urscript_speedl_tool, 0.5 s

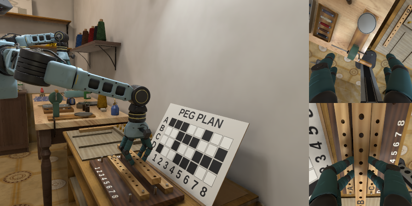R -53 305 700, 0 100 0, -87 0 -49, 23, tips 19 -19 130, 19 21 131, -19 20 131, -19 -19 130. L -572 43 1338, 0 100 0, 84 0 -55, 112, tips 19 66 131, 19 -66 131, -19 -66 131, -19 66 131. Base. Camera 383, 1 15 99, 100 -4 0

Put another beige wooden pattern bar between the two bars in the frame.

speedl(in_tool([0.000, 0.001, 0.008, 0.00, 0.00, 0.00]), a=5) # right
rq_move(235) # right
set_thumb([0.000, 0.000, 0.000]) # right
set_index([0.000, 0.000, 0.000]) # right
set_middle([0.000, 0.000, 0.000]) # right
set_ring([0.000, 0.000, 0.000]) # right
speedl(in_tool([0.000, 0.000, 0.000, 0.00, 0.00, 0.00]), a=5) # left
rq_move(0) # left
set_thumb([0.000, 0.000, 0.000]) # left
set_index([0.000, 0.000, 0.000]) # left
set_middle([0.000, 0.000, 0.000]) # left
set_ring([0.000, 0.000, 0.000]) # left
set_base([0.000, 0.000, 0.000])
